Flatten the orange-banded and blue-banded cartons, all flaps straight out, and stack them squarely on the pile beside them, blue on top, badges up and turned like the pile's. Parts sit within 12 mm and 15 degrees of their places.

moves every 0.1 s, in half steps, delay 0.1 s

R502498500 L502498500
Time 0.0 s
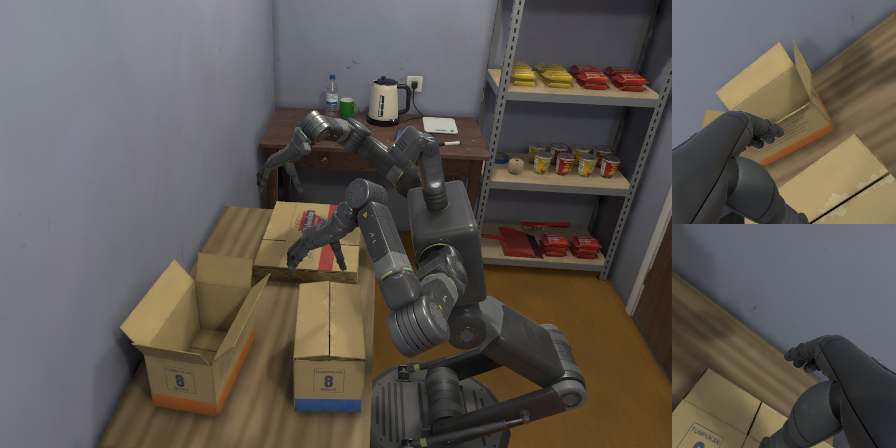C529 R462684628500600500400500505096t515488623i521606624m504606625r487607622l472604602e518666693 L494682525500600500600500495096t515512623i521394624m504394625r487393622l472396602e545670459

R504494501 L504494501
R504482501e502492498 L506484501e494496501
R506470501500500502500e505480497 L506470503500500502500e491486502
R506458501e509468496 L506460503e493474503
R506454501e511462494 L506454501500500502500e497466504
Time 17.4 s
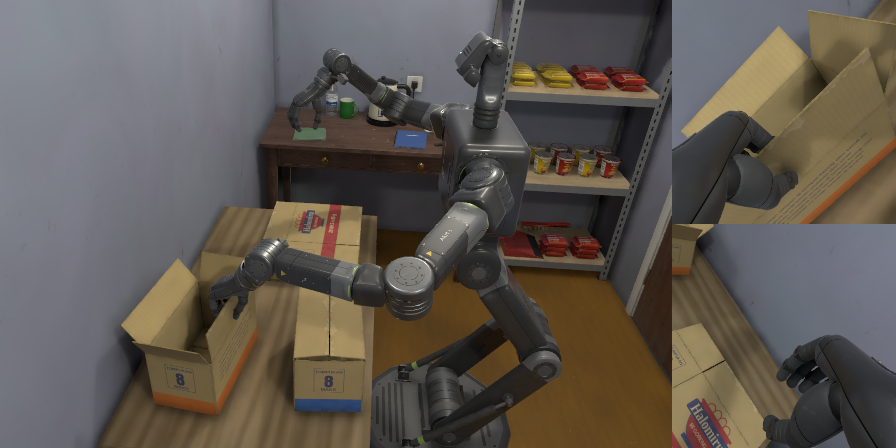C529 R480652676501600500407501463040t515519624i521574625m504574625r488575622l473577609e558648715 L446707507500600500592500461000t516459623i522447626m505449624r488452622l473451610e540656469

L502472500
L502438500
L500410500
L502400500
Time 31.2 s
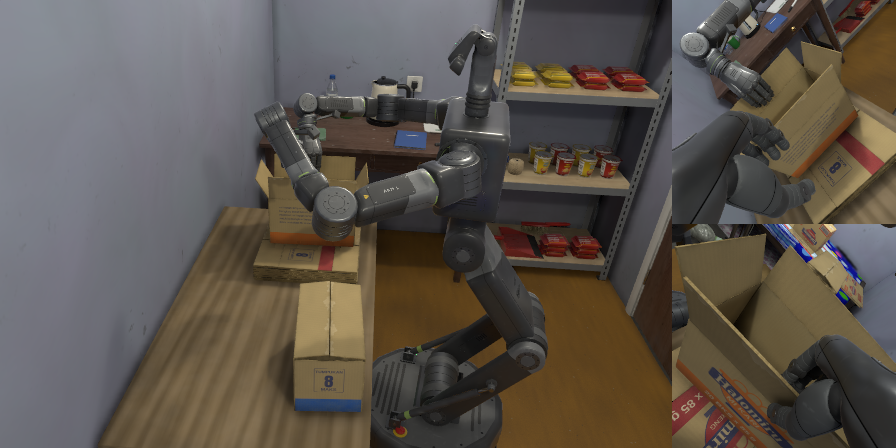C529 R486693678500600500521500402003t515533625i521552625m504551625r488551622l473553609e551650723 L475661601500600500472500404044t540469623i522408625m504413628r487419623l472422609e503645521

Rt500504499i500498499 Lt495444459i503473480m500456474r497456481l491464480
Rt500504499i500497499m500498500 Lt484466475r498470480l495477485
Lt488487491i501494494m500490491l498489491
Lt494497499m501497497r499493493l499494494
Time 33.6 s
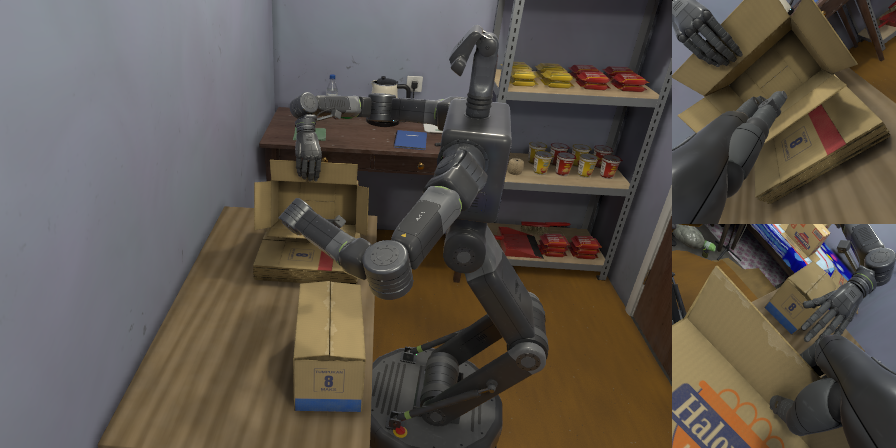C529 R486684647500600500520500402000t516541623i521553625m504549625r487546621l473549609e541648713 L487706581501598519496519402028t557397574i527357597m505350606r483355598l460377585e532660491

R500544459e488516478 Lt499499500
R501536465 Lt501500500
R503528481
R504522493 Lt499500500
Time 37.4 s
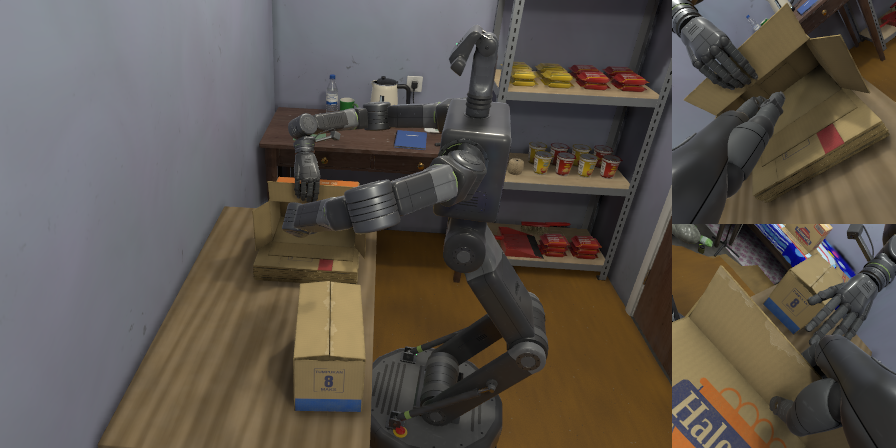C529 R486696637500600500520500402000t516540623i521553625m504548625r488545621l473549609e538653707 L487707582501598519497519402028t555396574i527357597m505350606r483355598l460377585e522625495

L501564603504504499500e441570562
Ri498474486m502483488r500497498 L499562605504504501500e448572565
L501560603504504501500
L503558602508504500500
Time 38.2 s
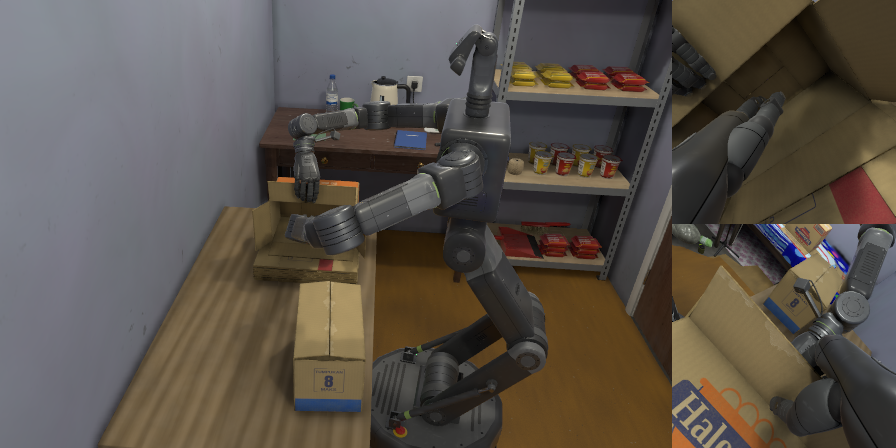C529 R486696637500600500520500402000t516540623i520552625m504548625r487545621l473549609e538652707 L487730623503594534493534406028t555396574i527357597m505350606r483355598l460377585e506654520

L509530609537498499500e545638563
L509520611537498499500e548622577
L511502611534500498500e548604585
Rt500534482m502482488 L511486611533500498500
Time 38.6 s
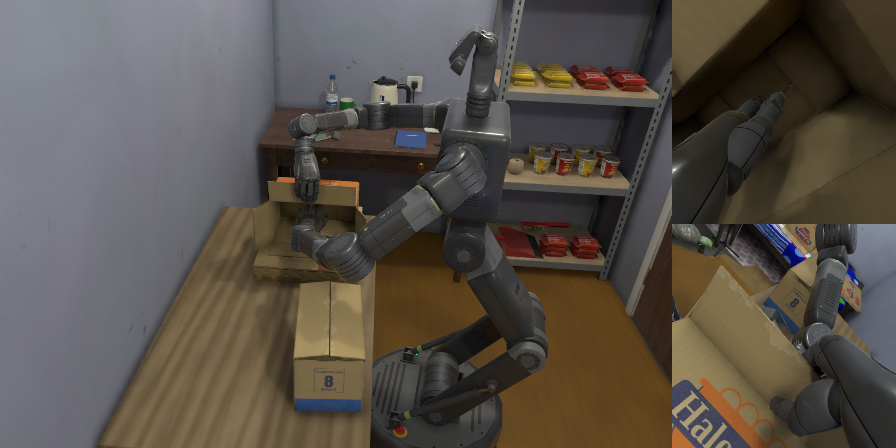C529 R486696637500600500520500402000t516540623i520552625m504548625r487545621l473549609e538652707 L489735646505583556494556418028t555396574i527357597m505350606r483355598l460377585e514681533

L509480603525500500500
L511482592516500500500
L509480584512500499500
L510476580512500499500m500496495
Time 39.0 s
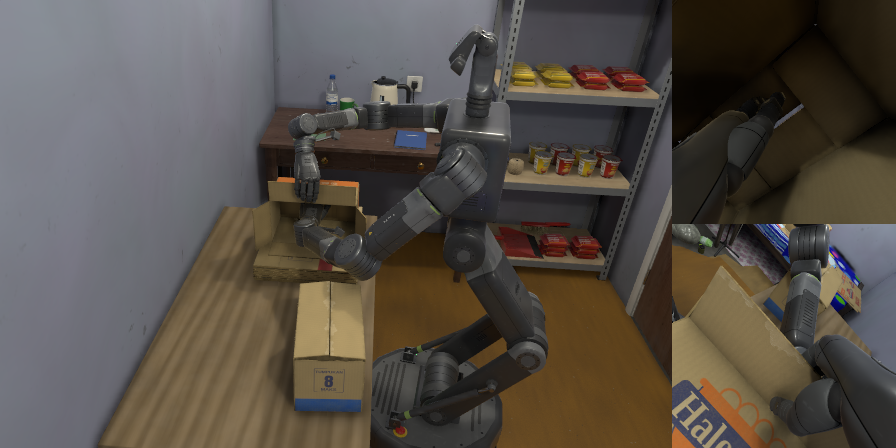C529 R486696637500600500520500402000t516540623i520552625m504548625r487545621l473549609e538652707 L491731667506573568494568427028t555396574i527357597m505350607r483355598l460377585e520693550

L507474562513500501500m500496494
L504478532513498501500m500495493
L498498474502498500500e498500474
L491520422488498501500m499496493
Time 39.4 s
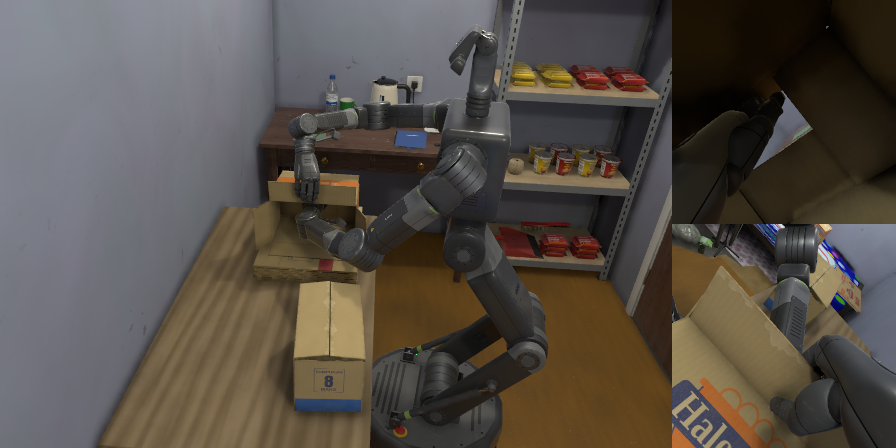C529 R486696637500600499520500402000t516540623i520552625m504548625r487545621l473549609e538652707 L492727678506567574495574433028t555396574i527357597m505349605r483355598l460377585e522695562

L488536394478498501500m500500499
Rt499534482m502482487r501498499 L492544401474500502500
L496552433467500502500m500501500
L500556473464500503500m500496495e462456495
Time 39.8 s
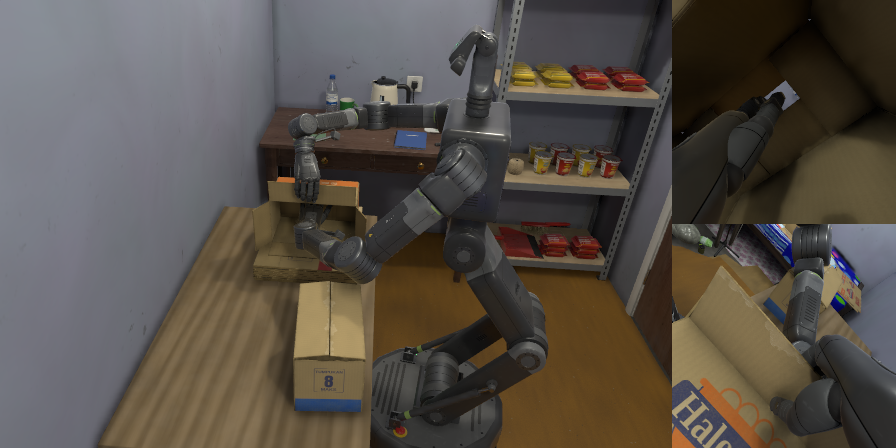C529 R486696637500600500520500402000t515540623i520552625m504548625r487546621l473549609e538652707 L490735658504578563494563422027t555396574i527357597m504351607r483355598l460377585e519692546

L503546522469502501500e462460538
L504532557478502501500e470472571
L508526574482502502500e481480587
L509524568482500502500e486476586
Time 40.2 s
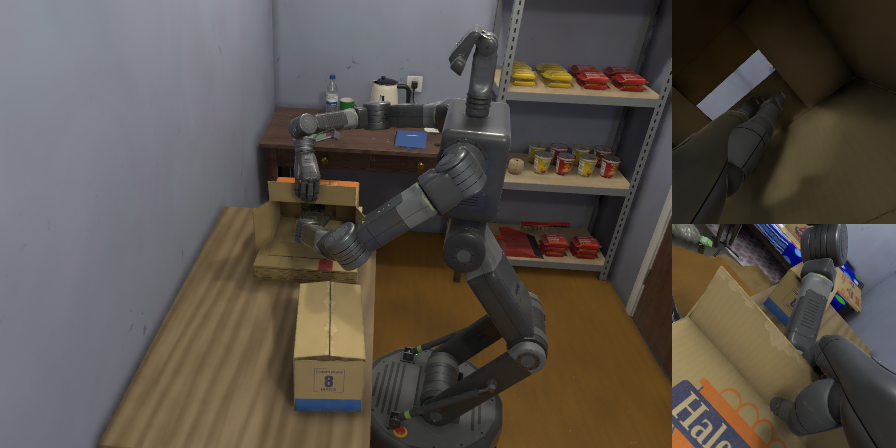C529 R486696637500600500520500402000t515539623i520552625m504548625r488546621l473549609e538652707 L490745663504588546493547412028t555396574i527357597m504349606r483355598l460377585e513685552

L505520544484500502500m500497495e491478562
L501512512488500503500m500496495
L499496461502500501500
Rt506538477i499477488m501488494r501496498 L496474419516502498500m500500499
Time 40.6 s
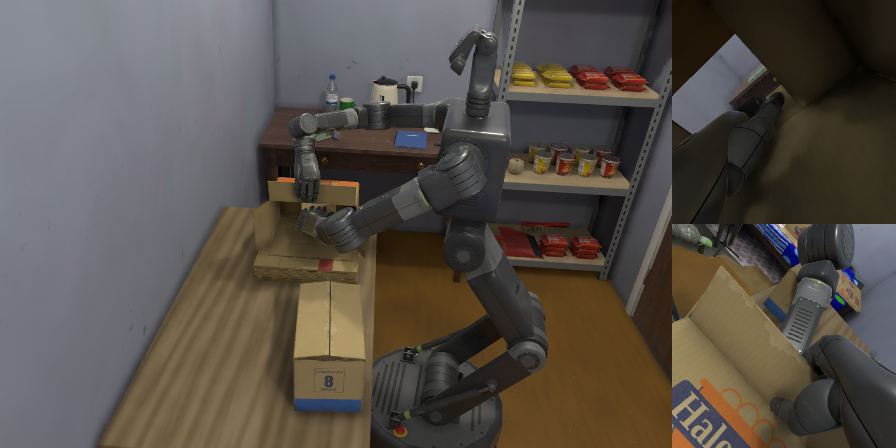C529 R486696638500600499520500402000t515539623i520552625m504548625r488546621l473549609e538652707 L491749669503593538492538408029t555396574i527357597m504348605r483355598l460377585e511682564

L500466407524508496500
L506464424522512499500e523522420
L508476457514510499500m500496495e516512455
Le504504484
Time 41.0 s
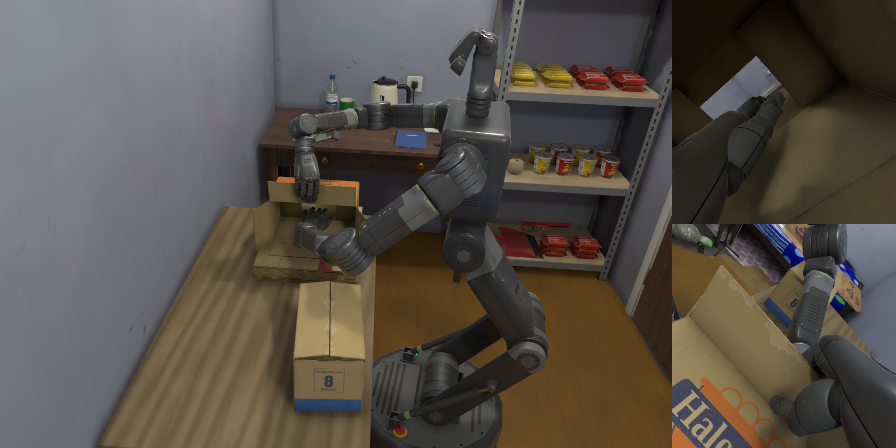C529 R486696637499600500520500402000t516540623i520553625m504549626r488546621l473549609e538652707 L491742653506586550488550415027t555396574i527357597m504352608r483355598l460377585e514686546

Rt504537478m502487492 L504500501502502500500
hold
hold
Lm500501500
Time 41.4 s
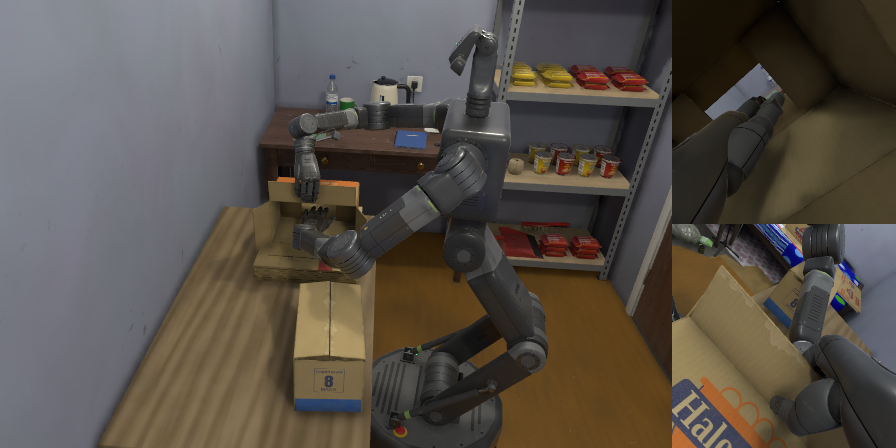C529 R486696637499600500520500402000t516540623i520553625m503548625r488546621l473549609e538652707 L492742653507586551487552415028t555396574i527357597m504350606r483355598l460377585e515687544

Lm500497496
hold
L501498498
hold
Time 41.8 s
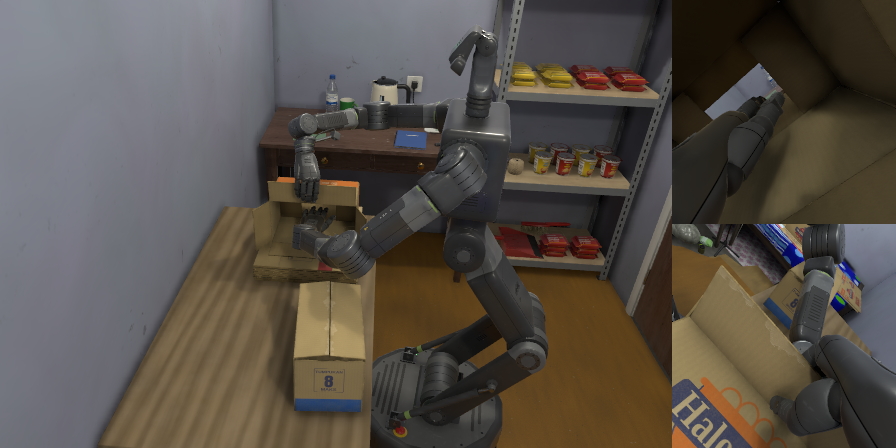C529 R486696637499600500520500402000t516540623i520553625m503548625r488546621l473549609e538652707 L492742653507585551487552415027t555396574i527357597m504350607r483355598l460377585e515687544

L501500498
hold
Rm503486491
Rt503536478
hold
Le513514503
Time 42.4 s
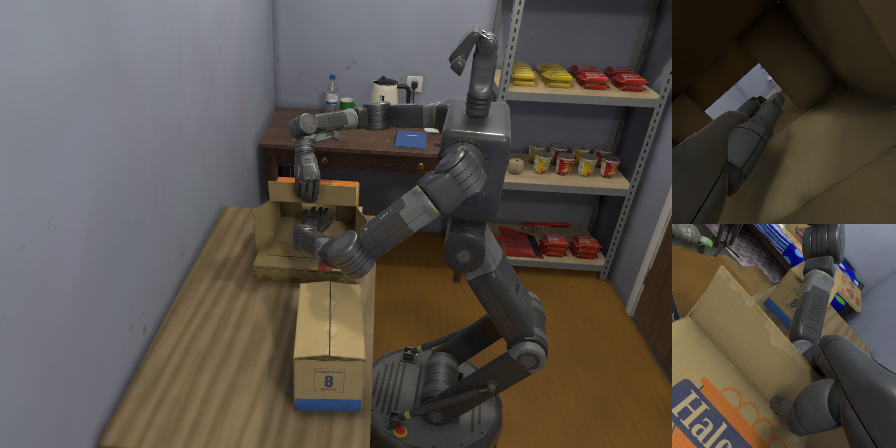C529 R486696637499600500520500402000t516540623i520553625m503548625r488546621l473549609e538652707 L492742653507585551487552415028t555396574i527357597m504350606r483355598l460377585e515687544

Le524528504
Le531534507
Le531534507
Le532534511
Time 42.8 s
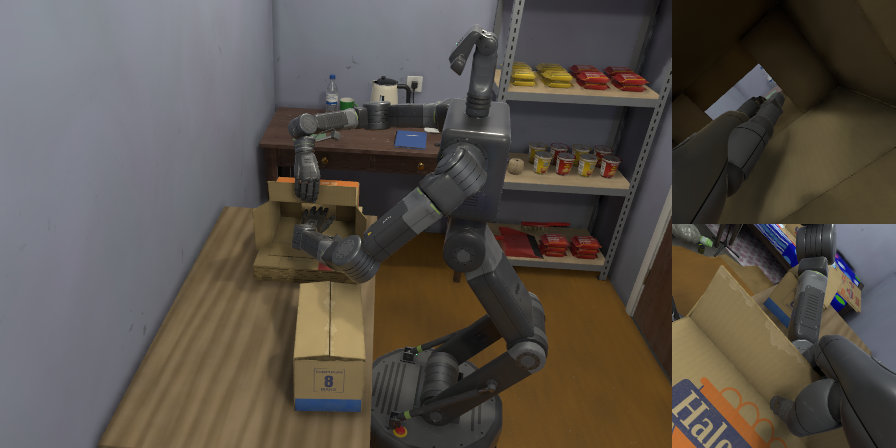C529 R486696637499600500520500402000t516540623i520553625m503548625r488546621l473549609e538652707 L492742653507585551487552415028t555396574i527357597m504350606r483355598l460377585e519691545

L502498501e534534514
L513490503504508499500e527526518
L528478505511522495500
Rt503536479 L537472509515532494500
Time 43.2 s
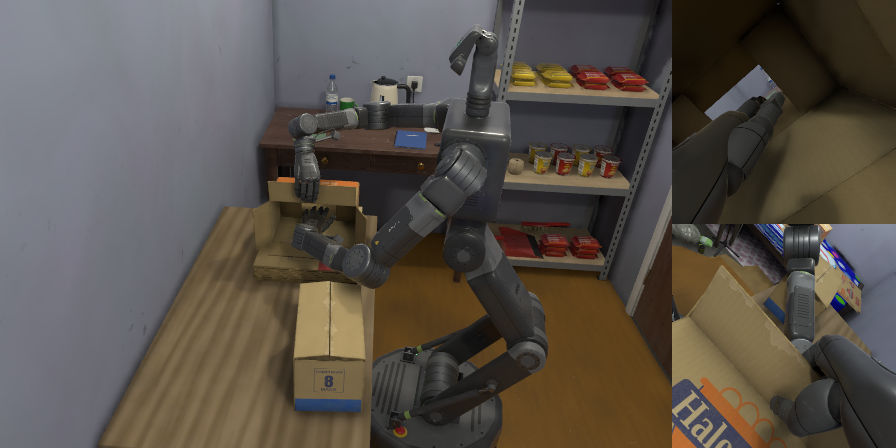C529 R486696637499600500520500402000t516540623i520553625m503548625r488546621l473549609e538652707 L493741653509585552486553416028t555396574i527357597m504350606r483355598l460377585e525697547

L543470516517534496500
L536478536514530497500e485492549
L522488563506520499500e479484573
L516498581500518500500e481476596
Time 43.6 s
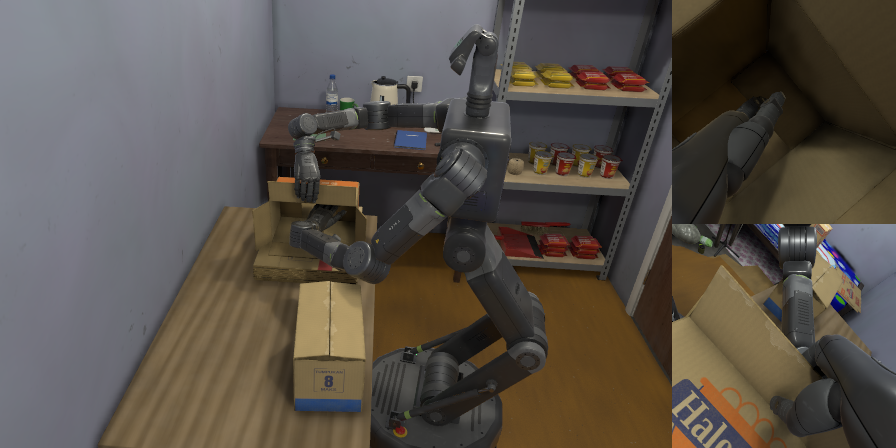C529 R486696637499600500520500402000t516540623i520553625m503548625r488546621l473549609e538652707 L501736657523579557470562427028t555396574i527357597m504350606r483355598l460377585e525698554

Rt505538478m502488493 L524504589496520501500m500497496e489468612
L530508577494524501500m500496495e490462610
L533508558497526503500m500496494e491456597
L514508513495510503500i500500501m500497496e488478526
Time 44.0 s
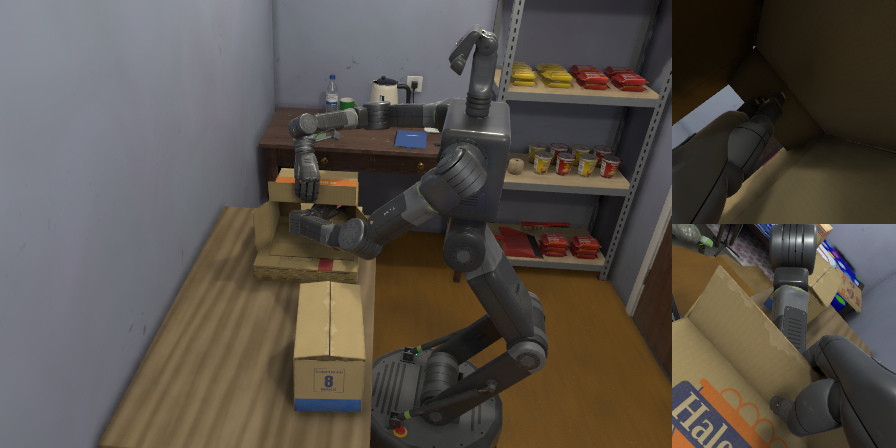C529 R486696637499600500520500402000t516540623i520553625m503549625r488546621l473549609e538652707 L506737673531579553460561432028t555396574i527357597m504349606r483355598l460377585e522692575

L483508463493484506500m500497496e486508435
L459512426491466504500i501500500m500497496e490528379
L453512419491460504500e498526377
L453512429493460504500i500500499e502518394
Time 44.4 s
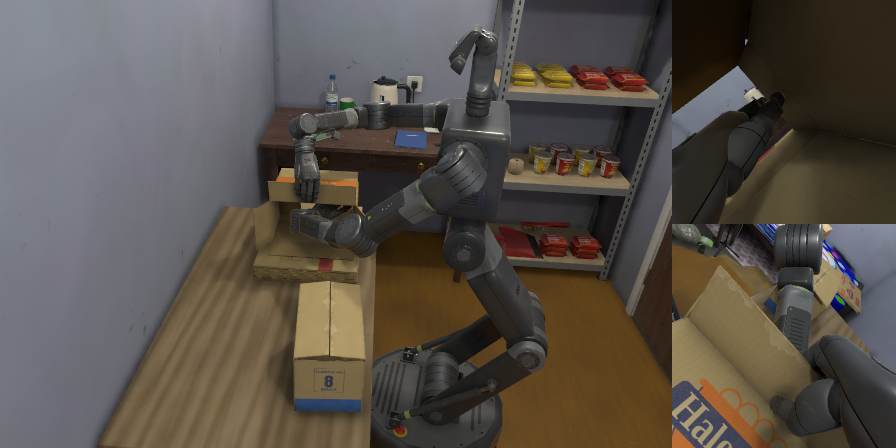C529 R486696638499600499520500402000t516540623i520553625m503549625r488546621l473549609e538652707 L504739670526582550462557427028t555396574i527357597m504349605r483355598l460377585e520691568

L455512443493460504500e505508414
L458514455490460502500
L457514459490460502500
L460512471492464502500
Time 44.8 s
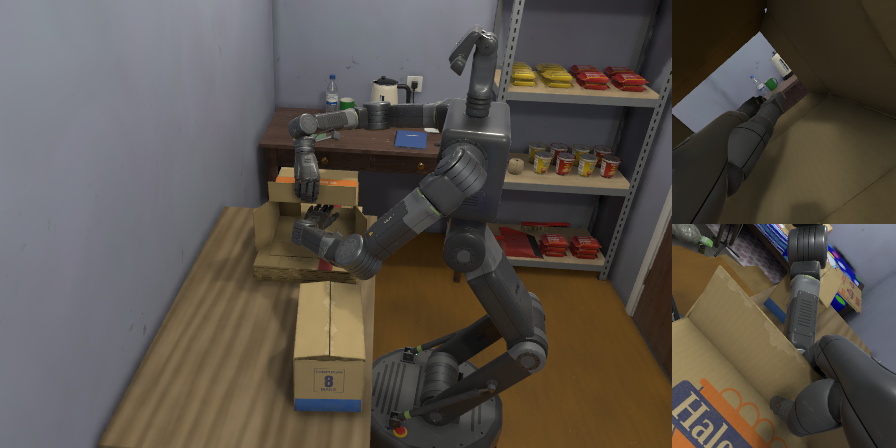C529 R486696637499600500520500402000t516540623i520553625m503549625r488546621l473549609e538652707 L494742657510586550484551416028t555396574i527357597m504349605r483355598l460377585e520693550

L462508489494466501500
L464506503496466499500
L463506509496466499500
L467504510496470501500
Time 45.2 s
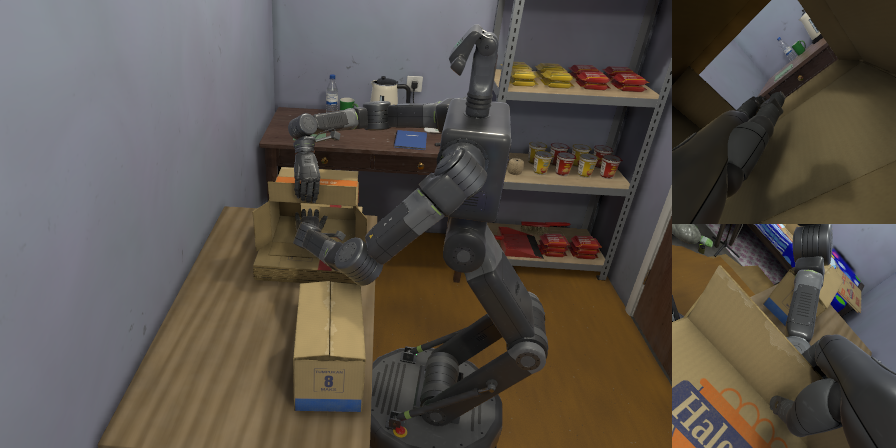C529 R486696637499600500520500402000t516540623i520553625m503549625r488546621l473549609e538652707 L485745654498588547506547412028t555396574i527357597m504349605r483355598l460377585e519692545

L475502506499476502500e470466503
L478502503498480500500e475472506
L482502509498484500500e487488514
L494498541500486500500e519528536
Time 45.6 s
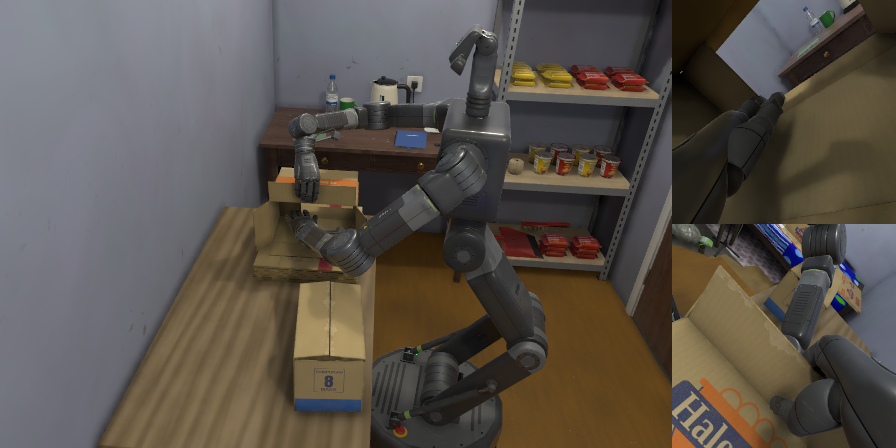C529 R486696637499600500520500402000t516540623i520553625m503549625r488546621l473549609e538652707 L479746655489589544522545413028t555396574i527357597m504349605r483355598l460377585e514686546

L501498570500486500500e547558565
L499500585500482500500e559562586
L490500585500482500500e553546596
L483500574500480500500m500498497e547528596
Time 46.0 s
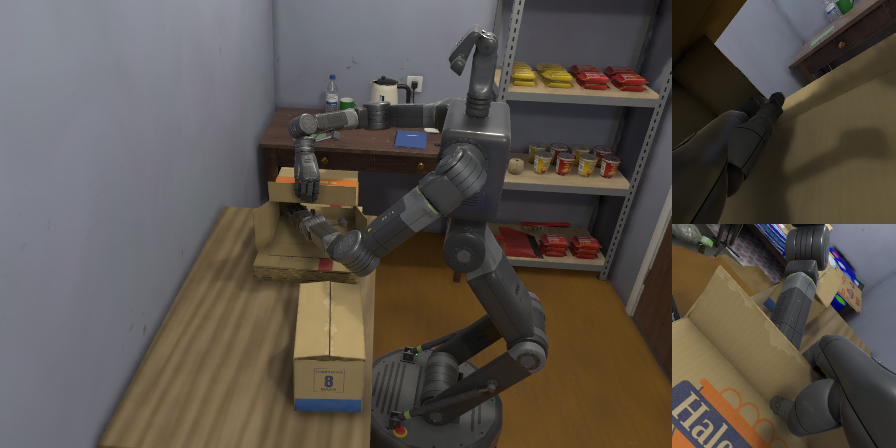C529 R486696637499600500520500402000t516540623i520553625m503549625r488546621l473549609e538652707 L478746667485589542531545416028t555396574i527357597m504349605r483355598l460377585e521694557

L480500559500482500500m500500499e539516583
L486500534500488502500e526506553
L495500503m500500499l499503503
L505498453500510502500m500496495l499502502
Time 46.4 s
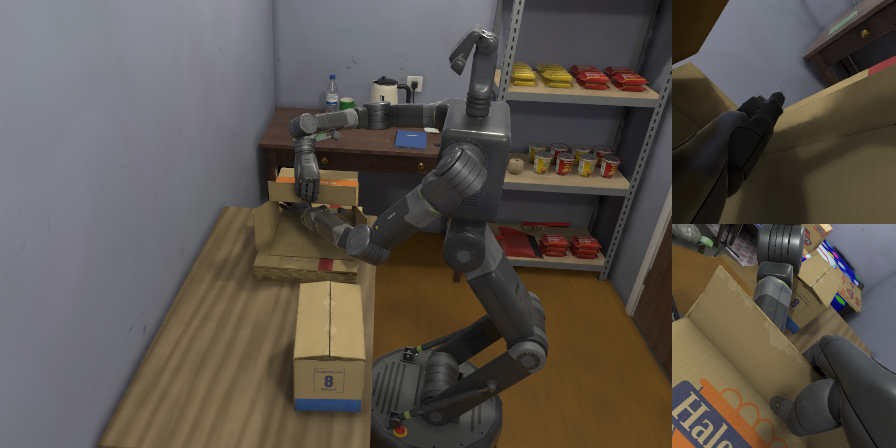C529 R486696637499600499520500402000t516540623i520553625m503549625r488546621l473549609e538652707 L474746680480589541540545420027t555396574i527357597m504351607r483355598l461377585e528697573

L514498414500522500500
L516500407500526500500l499498497e438458392
L519498427500524498500m500496495e445450419
L518498442500520498500e456452439
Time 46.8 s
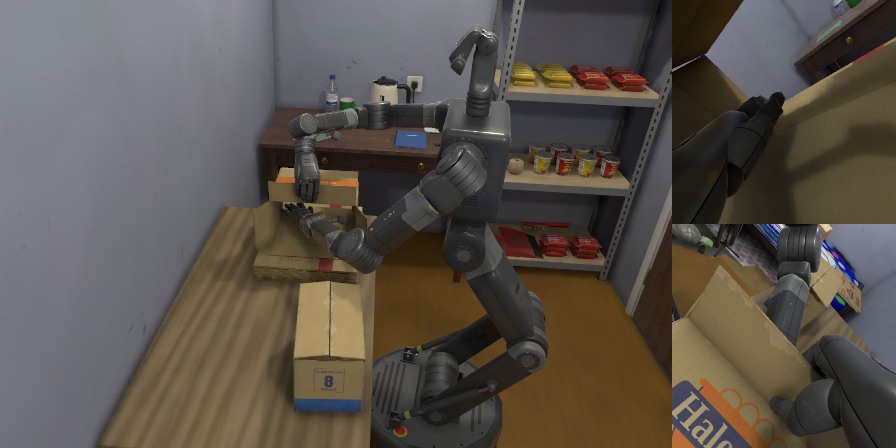C529 R486696637499600500520500402000t516540623i520553625m503549625r488546621l473549609e538652707 L476746667484589543530546416028t555396574i527357597m504350607r483355598l460379587e520693558

Rt504537478m502487492 L519498446500520498500e480474445
L525496444501526498500e516512449
L532490447504532499500e538534453
L534486440504534501500
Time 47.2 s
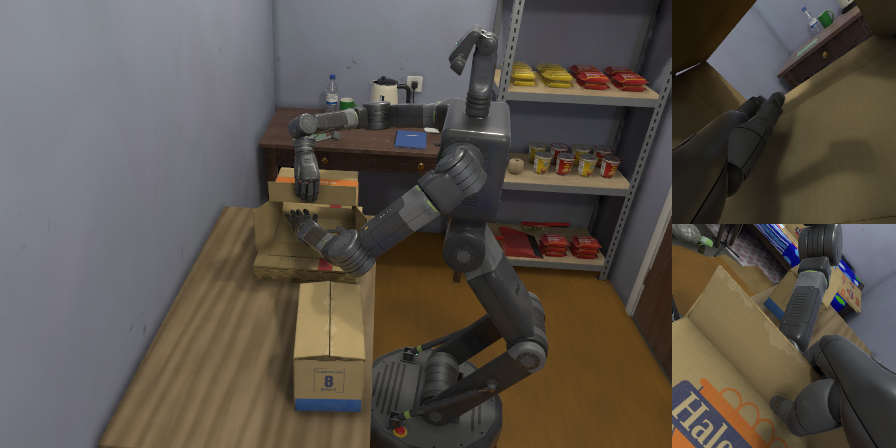C529 R486696637499600499520500402000t516540623i520553625m505549625r488546621l473549609e538652707 L480746656491589544517545413028t555396574i527357597m504350606r483355598l460377585e517689546

L533482432502534501500
L523468418498526499500
L512454406492516500500
L505446398484510500500e485440409
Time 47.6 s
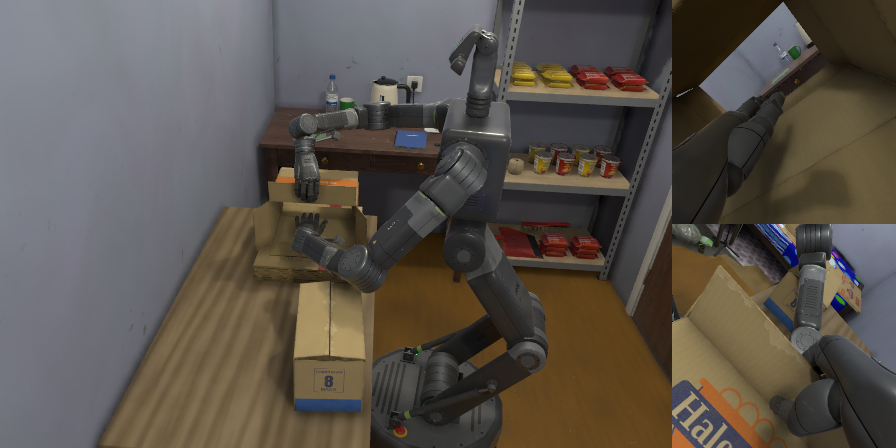C529 R486696637499600500520500402000t516540623i520553625m505549625r488546621l473549609e538652707 L487742642501588547498547412028t555396574i527357597m504350606r483355598l460377585e522692535

L502446399477506500500e483426414
L496444400471504501500e481418422
L494444401467502500500e485418432
L494442401471500501500e496424435
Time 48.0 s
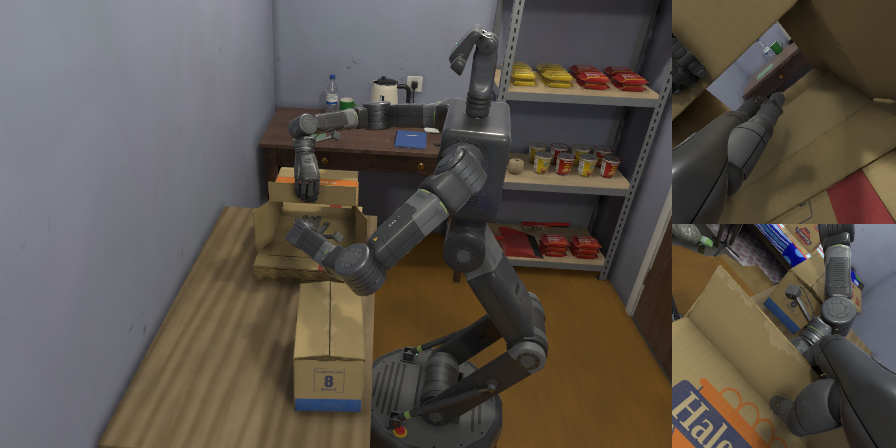C529 R486696637499600500520500402000t516540623i520553625m505549625r488546621l473549609e538652707 L487731621502594534493534406028t555396574i527357597m504350606r483355598l460377585e519678517

L493438405480500501500
L494444417485500500500
L494452434489500499500
L499472461
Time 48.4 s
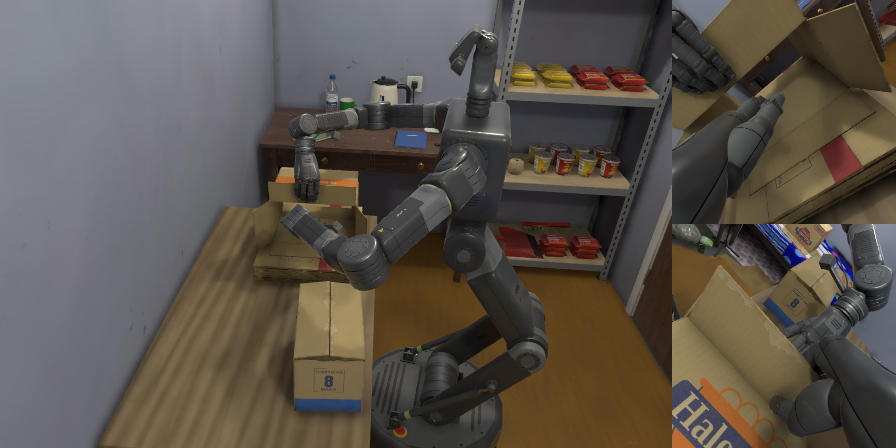C529 R486696637499600500520500402000t516540623i520553625m505549625r488546621l473549609e538652707 L486719601501598519492519402028t555396574i527357597m504350606r483355598l460377585e520664504

hold
hold
hold
hold
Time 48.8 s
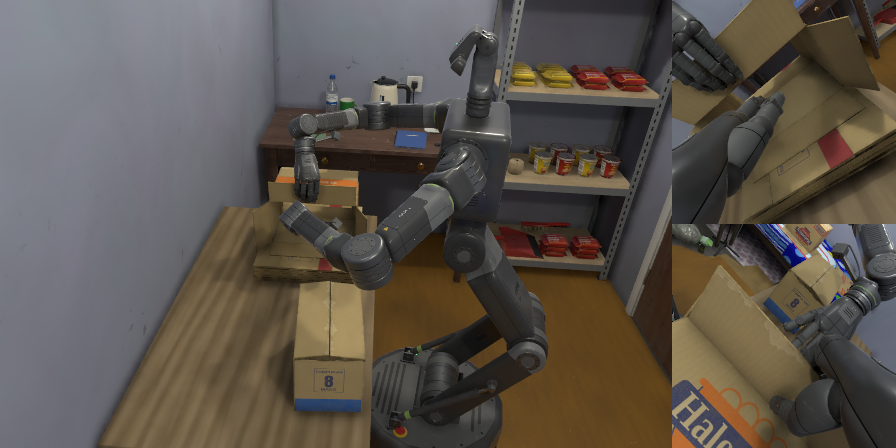C529 R486696637499600500520500402000t516540623i520553625m505549625r488546621l473549609e538652707 L486716596502599517492517402028t555396574i527357597m504350606r483355598l460377585e522662501

hold
L499498502
hold
L499498504
hold
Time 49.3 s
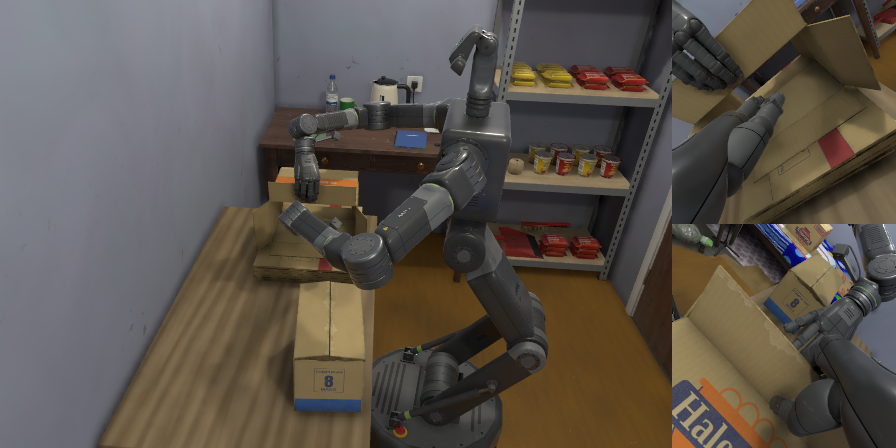C529 R486696637499600500520500402000t516540623i520553625m505549625r488546621l473549609e538652707 L485716596502599517492517402028t555396574i527357597m504350606r483355598l460377585e522662501

hold
hold
R501496504500504498500 L500464469500498500500
R497480505500510498500 L503430437
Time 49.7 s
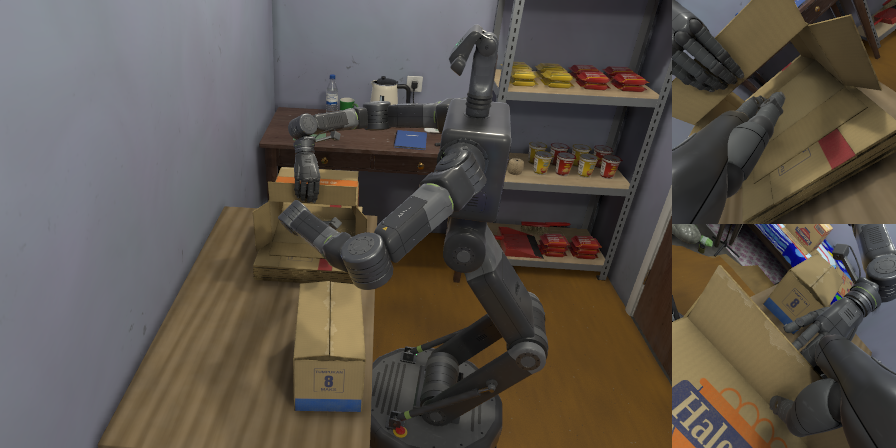C529 R486696637499600500520500402000t516540623i520553625m505549625r488546621l473549609e538652707 L485716596502599517492517402028t555396574i527357597m504350606r483355598l460377585e522662501

R487476505500522500500 L502412419502496501500
R479478505500534502500 L506412418
R475488506500540500500 L504410419502498500500
R473492509500540500500 L503412421
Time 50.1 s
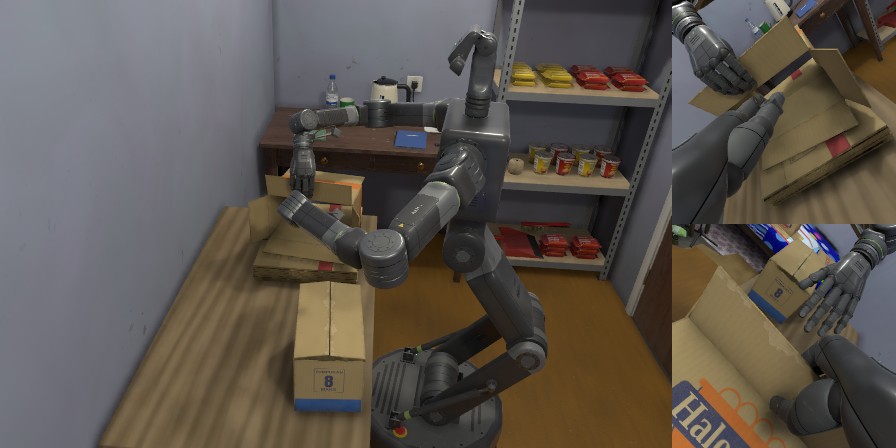C529 R482693638500600500503500400000t517540623i520553625m505549625r488546621l473549609e539651709 L485698580500598518495518402028t555396574i527357597m504350606r483355598l460377585e530653491

R472496511500540500500 L503414423500498498500
R472496513500542502500 L501414423500496500500
R476496512499542502500 L502428435
R478496510499540502500 L505448453
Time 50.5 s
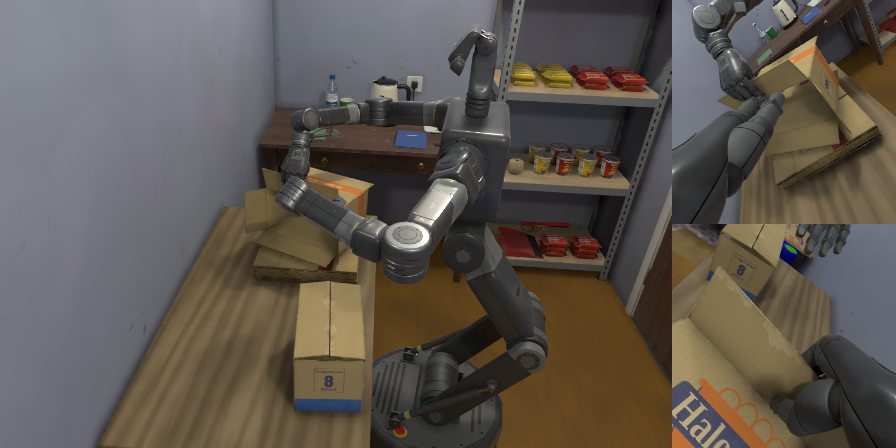C529 R476692640500600500474500403000t517540623i520553625m505549625r488546621l473549609e540650711 L485681564500598519496519402028t555396574i527357597m504350606r483355598l460377585e539644483

R478498512500540500500 L504472476500500498500
R476498512500542500500
R478498512500542500500 L500498502
R480498509500540502500e501484506
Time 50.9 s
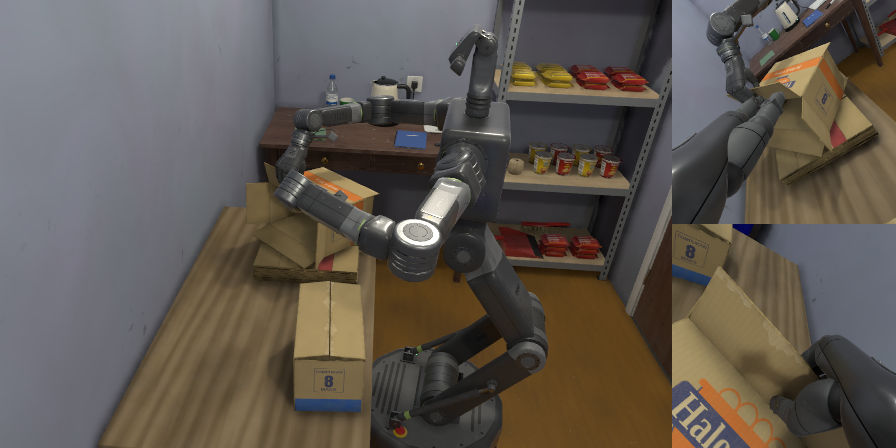C529 R471692642501600500448500415000t517540623i520553625m505549625r488546621l473549609e541649713 L486676559500598519497519402028t555396574i527357597m504350606r483355598l460377585e542641481

R483498506500540502500
R485498506500540502500
R486498503500542500500
R486496501500542500500t505536479r501495497
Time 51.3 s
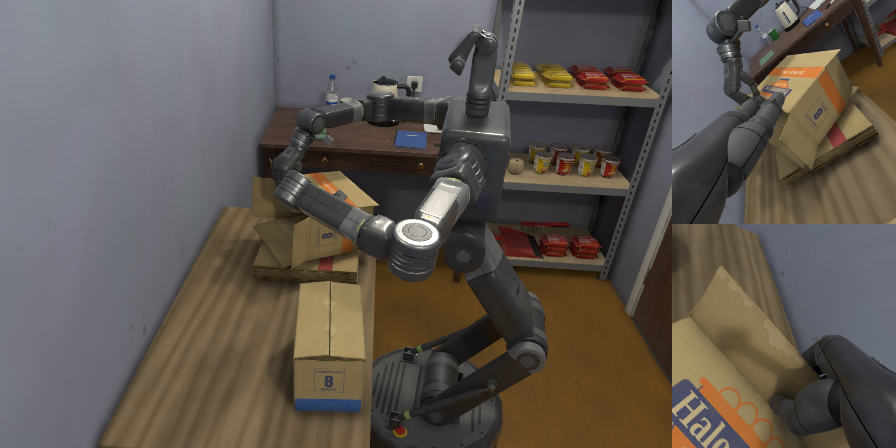C529 R467692643500600500426500433000t517540623i520553625m505549625r488546621l473549609e541646713 L486676559501598519497519402028t555396574i527357597m504350606r483355598l460377585e542641481

R487496499500540500500
R489498497500540502500
R492498492500540502500
R493496487500540502500
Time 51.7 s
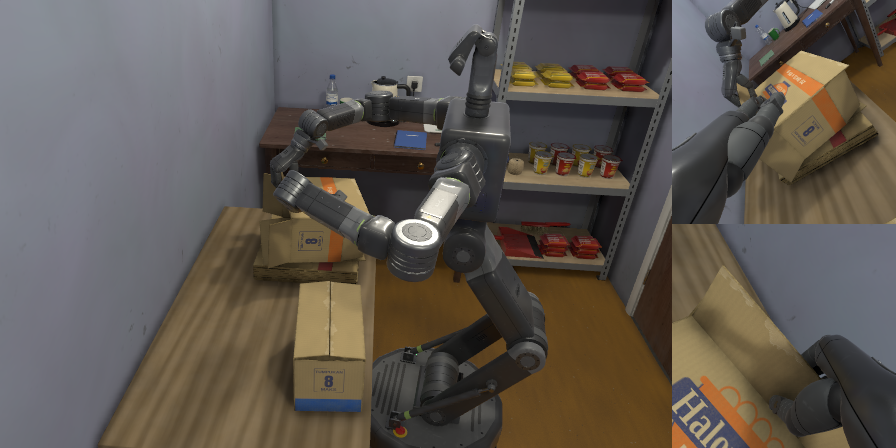C529 R464692642500600500410500457000t517540623i520553625m505549625r487545621l473549609e540645712 L486676559501598519497519402028t555396574i527357597m504350606r483355598l460377585e542641481

R494496485500538500500
R497498486500532500500e484492477
R499498494500520500500t504536479m500486491
hold
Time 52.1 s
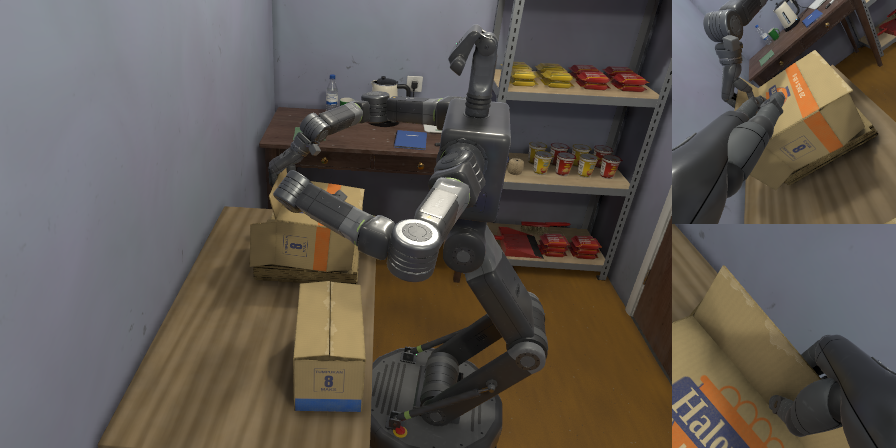C529 R463692639500600500402500480000t517540623i520553625m505549625r487544620l473549609e537645707 L486676559501598519497519402028t555396574i527357597m504350606r483355598l460377585e542641481

R502498501
hold
R502498501500500502500
hold
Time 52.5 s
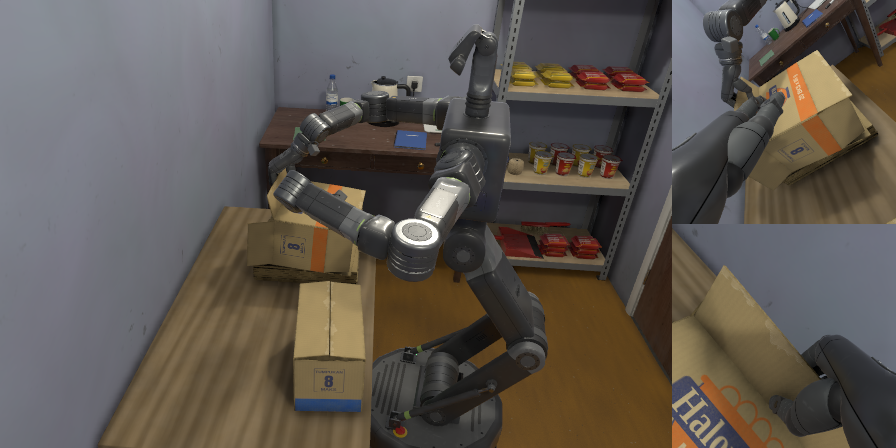C529 R463692639500600500402500481000t517540623i520553625m505548625r487544620l473549609e536644707 L486676559501598519497519402028t555396574i527357597m504350606r483355598l460377585e542641481

hold
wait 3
R503498503 L504496501
hold
L504496501
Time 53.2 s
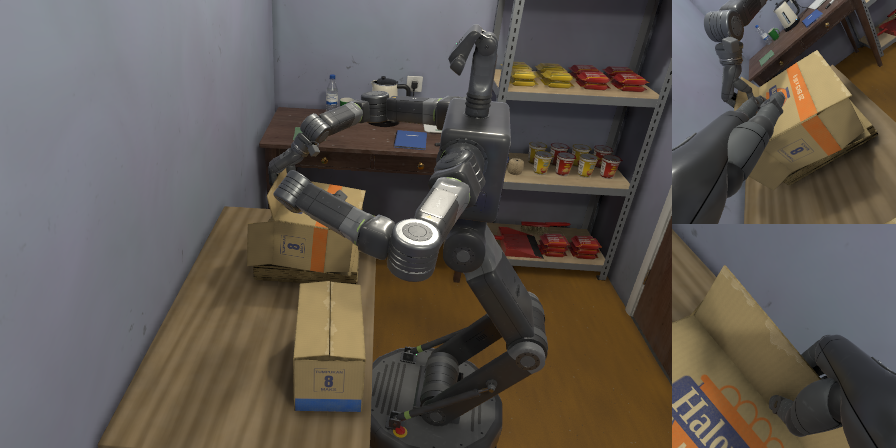C529 R463692639500600500402500481000t517540623i520553625m505548625r487544620l473549609e536644707 L486676559501598519497519402028t555396574i527357597m504350606r483355598l460377585e542641481

hold
hold
R500510506500492500500t503536479r501497499
R498522515500486500500
R499526546
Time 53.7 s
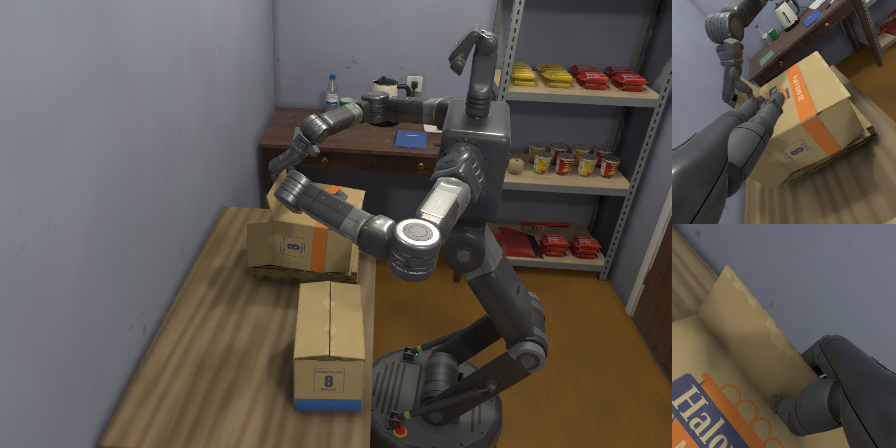C529 R462694640500600500402500478000t517540623i520553626m505548625r488544620l473549609e537645707 L486676559501598519497519402028t555396574i527357597m504350606r483355598l460377585e542640481

R505518577500496500500i499475487
R509522595
R510534597
R510552590e541518541
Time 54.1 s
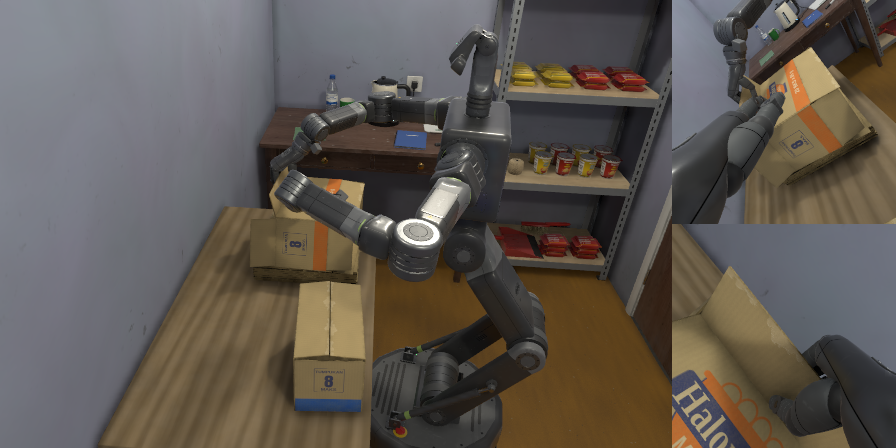C529 R463697655499600500403499475000t517540623i520553626m505548625r488543620l473549609e543647715 L486676559500598519497519402028t555396574i527357597m504350606r483355598l460377585e542640481

R510568580e537520534
R506576573
R504572565
R508580556
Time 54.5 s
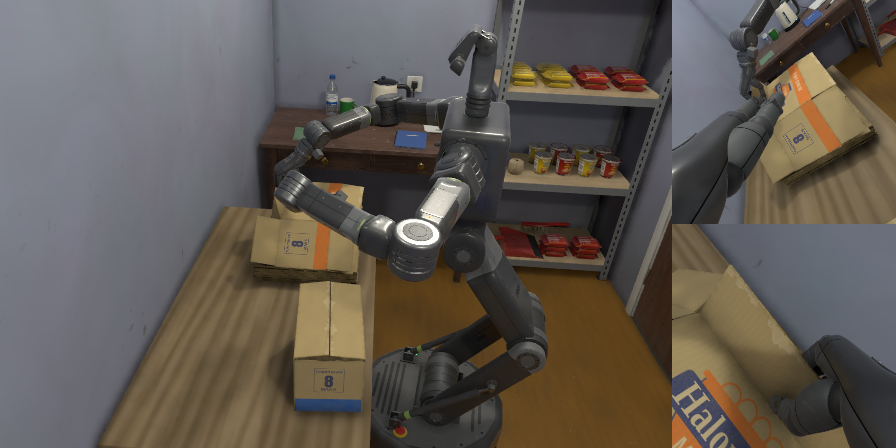C529 R464710671500600500403500475000t517540623i520553626m505548625r488543620l473549609e550651722 L486676559501598519497519402028t555396574i527357597m504350606r483355598l460377585e543641481

R507584546
R506580532
R503572520
R502556510
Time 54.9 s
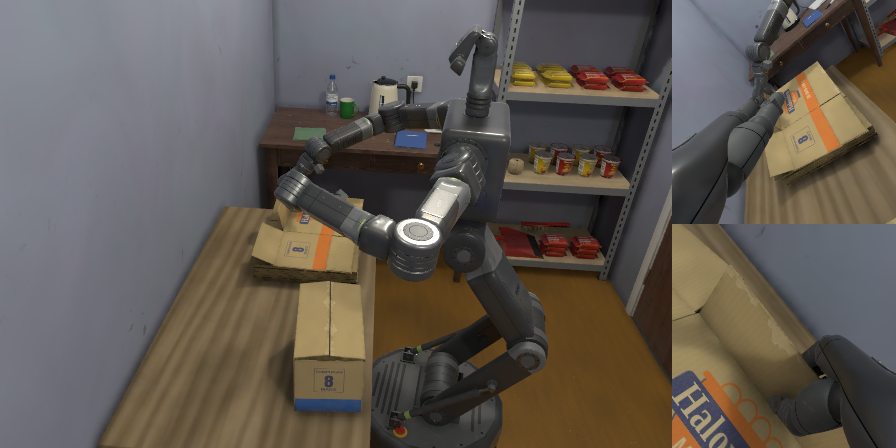C529 R465727679500600500403500475000t517540623i520553626m505548625r488544620l473549609e554659723 L486676559501598519497519402028t555396574i527357597m504350606r483355598l460377585e542641481

R501538506e496510493
R503516503e497502497
hold
hold
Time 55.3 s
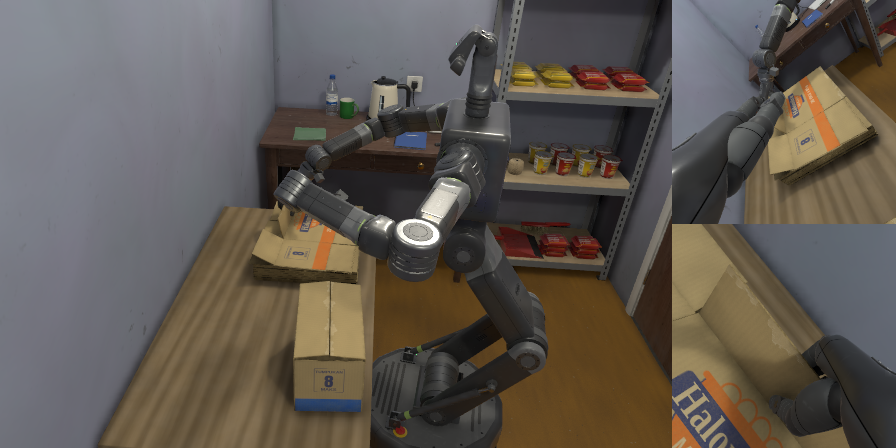C529 R464734680500600500403500475000t517541623i520553626m505548625r488544620l473549609e554662721 L486676559501598519497519402028t555396574i527357597m504350606r483355598l460377585e542641481

hold
Rt502536479i498475486m501487492r501499499
R502498501
R502494501
R505494503t501536479m502489493
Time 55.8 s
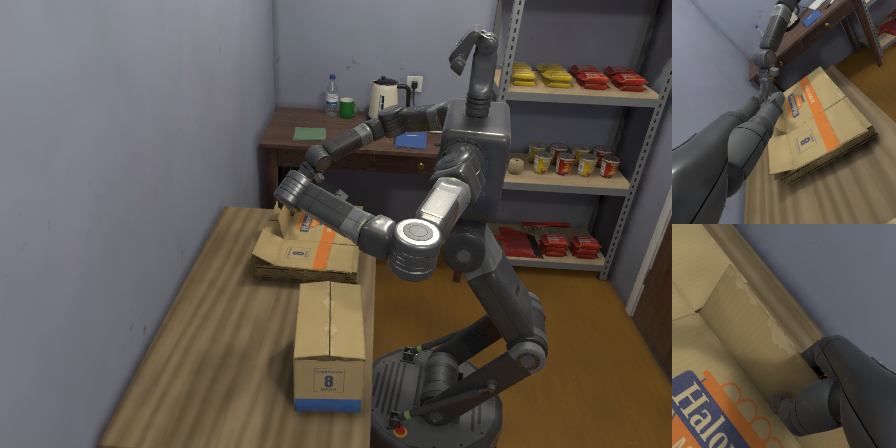C529 R465734680500600500403500475000t517541623i521554626m504548625r488544620l473549609e554662721 L486676559501598519497519402028t555396574i527357597m504349606r483355598l460377585e542641481

R509498504
R510502506m502490494
R507502504m503491495
hold
